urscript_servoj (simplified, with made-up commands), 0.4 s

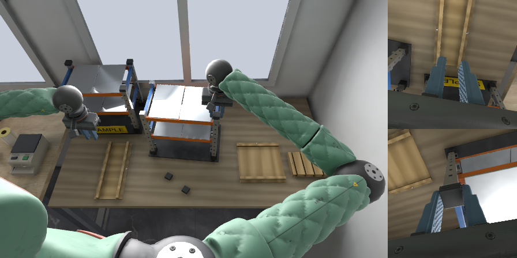R joints 61 55 -61 117 77 -101 56, 686 -279 339, 0 0 -100, 0 100 0, 28. L joints 78 56 -88 133 -101 89 -103, 556 191 313, 0 0 -100, 1 100 0, 19. Torso joints 910. Base. Camera 51 -285 1107, 58 9 -81, 11 -99 -3
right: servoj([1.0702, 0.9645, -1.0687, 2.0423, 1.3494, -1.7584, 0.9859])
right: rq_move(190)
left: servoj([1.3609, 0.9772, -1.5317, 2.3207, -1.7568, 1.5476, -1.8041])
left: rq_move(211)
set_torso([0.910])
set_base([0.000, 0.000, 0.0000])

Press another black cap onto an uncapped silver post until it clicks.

right: servoj([1.0523, 0.9656, -1.0761, 2.0395, 1.3309, -1.7405, 0.9806])
right: rq_move(254)
set_base([0.000, 0.000, -0.0001])
